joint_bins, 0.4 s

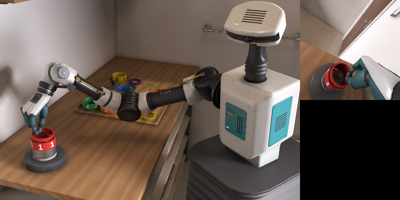R joints 56 44 77 58 -92 -30, 596 -484 925, 6 0 -100, 90 43 6, 0, tips 15 40 124, 17 54 125, 6 45 63, -10 43 56, -22 41 51. Torso joints 227. Base. Camera 857 594 1543, -52 -74 -42, -83 56 4

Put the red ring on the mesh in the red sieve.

120 128 127 129 136 125 0 128 128 128 128 128 128 128 128 128 128 128 128 128 128 128 128 128 128 128
